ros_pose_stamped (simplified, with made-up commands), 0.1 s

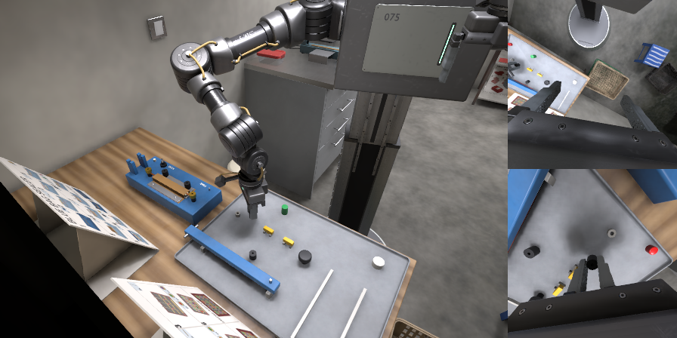R 430 -346 57, 1 0 -100, -82 -57 -1, 19. L 296 112 466, 0 0 -100, 0 100 0, 110. Camera 991 -151 714, -73 -24 -64, -30 95 -2
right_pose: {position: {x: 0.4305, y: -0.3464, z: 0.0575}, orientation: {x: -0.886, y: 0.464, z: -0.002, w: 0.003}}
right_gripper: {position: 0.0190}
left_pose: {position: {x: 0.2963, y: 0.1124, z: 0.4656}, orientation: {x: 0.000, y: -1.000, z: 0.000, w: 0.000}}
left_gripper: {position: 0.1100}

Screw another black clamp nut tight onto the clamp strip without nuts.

right_pose: {position: {x: 0.4327, y: -0.3962, z: 0.0893}, orientation: {x: -0.964, y: 0.266, z: 0.001, w: 0.003}}
right_gripper: {position: 0.0004}
left_pose: {position: {x: 0.2959, y: 0.1121, z: 0.4657}, orientation: {x: 0.000, y: -1.000, z: 0.000, w: 0.000}}
